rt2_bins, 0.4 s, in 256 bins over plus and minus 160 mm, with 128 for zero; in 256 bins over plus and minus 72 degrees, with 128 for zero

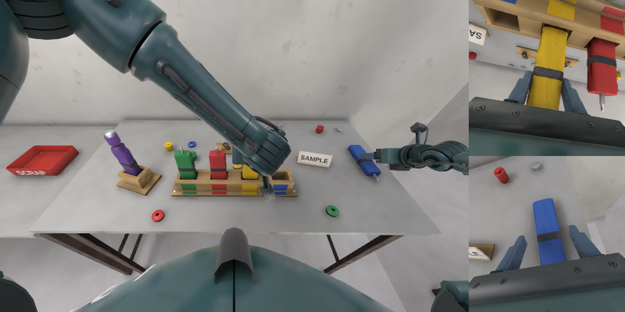R 549 -515 62, 71 0 -71, -1 -100 0, 74. L 455 -52 164, 70 0 -71, 0 100 0, 49. Base. Head 0 45. Camera 111 0 502, 71 0 -71, 0 -100 0

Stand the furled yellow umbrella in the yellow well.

0 128 128 128 128 128 128 82 127 128 107 128 129 128 163 128 128 128 128 128
